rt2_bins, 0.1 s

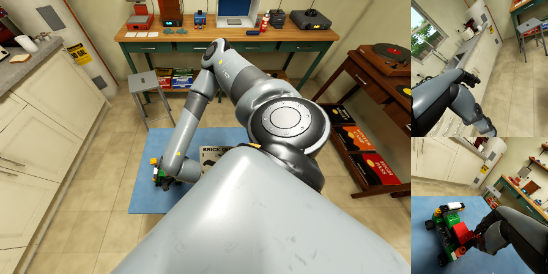R 355 -124 99, 6 1 -100, 97 -24 5, 6, tips 16 34 124, 24 57 126, 6 57 124, -14 43 56. L 433 471 413, 1 0 -100, -100 0 -1, 96, tips 17 13 122, 29 -106 123, 6 -107 125, -18 -107 121. Base. Head -46 58. Camera 98 -50 724, 37 -39 -85, -72 -69 0

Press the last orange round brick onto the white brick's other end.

0 128 128 127 128 128 128 255 128 128 128 128 128 128 128 128 128 128 128 128 128 128 128 128 128 128 0 128 128 128 128 128 128 128 128 128 128 128 128 128 128 128 128 128
